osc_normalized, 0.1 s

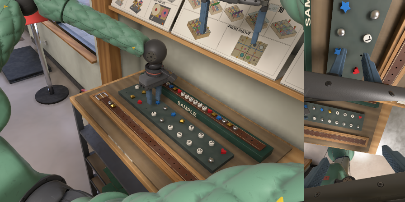R 509 -390 460, 0 0 -100, 0 -100 0, 110. L 659 -122 78, 0 0 -100, -92 40 0, 33. Camera -80 -501 683, 71 37 -59, 47 -88 1

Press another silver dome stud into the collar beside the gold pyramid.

[0.000, 0.000, 0.000, 0.000, 0.000, 0.000, -1.00, 0.032, -0.068, -0.023, 0.000, 0.000, 0.000, 0.40]
